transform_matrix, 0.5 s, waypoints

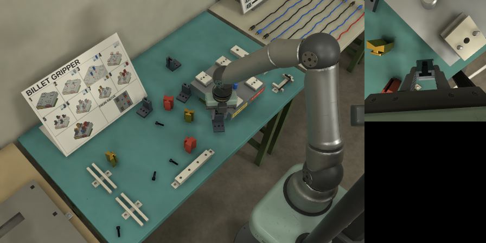R 464 -20 91, 0 0 -100, -65 -76 0, 36. Base. Camera -17 663 1251, 40 -40 -82, -71 -71 0
matrix: 0.759 -0.651 0.002 0.464 -0.651 -0.759 0.000 -0.020 0.002 -0.002 -1.000 0.091; gripper: 0.036
base: 0.000 0.000 0.000

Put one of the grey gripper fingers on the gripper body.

matrix: 0.989 -0.149 0.001 0.478 -0.149 -0.989 -0.007 -0.075 0.002 0.006 -1.000 0.193; gripper: 0.000
